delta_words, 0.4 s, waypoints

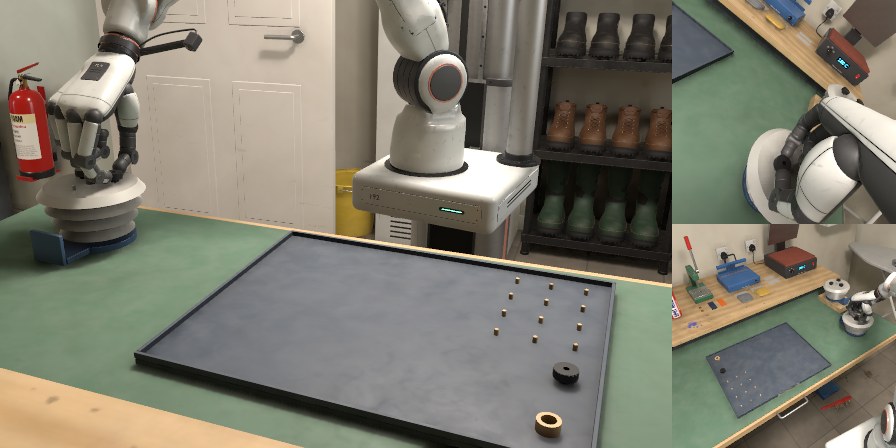R -351 337 1051, -1 100 -1, -35 -1 -94, 8, tips 22 45 154, 26 85 157, 9 63 99, -14 59 88, -31 58 79. Base. Camera 1263, 0 36 93, 100 0 0

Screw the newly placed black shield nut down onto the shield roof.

R right 1 open 8t497495500i504505500m500500500r500500500l501500499 B500500500
